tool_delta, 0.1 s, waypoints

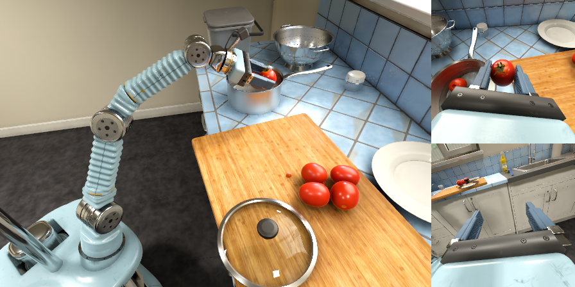R -524 487 -72, 100 7 -1, -1 4 -100, 94. L 130 375 674, 88 46 11, 1 21 -98, 49. Camera 1430, -4 68 73, 100 6 0

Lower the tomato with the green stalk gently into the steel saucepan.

R500500500500500500500 L479412501501500500498
